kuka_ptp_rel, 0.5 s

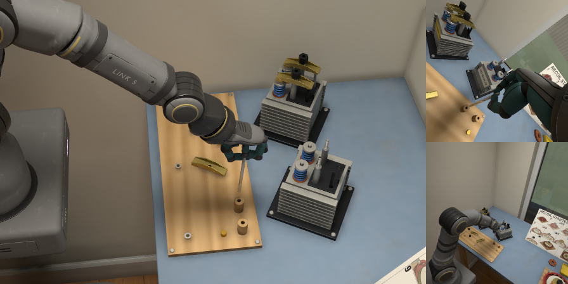R joints 21 14 19 122 -6 8 1, 500 -8 154, 0 0 -100, 100 1 0, 0, tips 15 30 90, 16 45 92, 6 37 53. Torso joints 579. Base. Camera 355 -720 1071, 8 64 -77, 99 -12 0

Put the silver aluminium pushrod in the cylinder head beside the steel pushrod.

PTP_REL {A1 2.67, A2 9.91, A3 5.97, A4 -26.46, A5 1.16, A6 18.70, A7 -10.41}
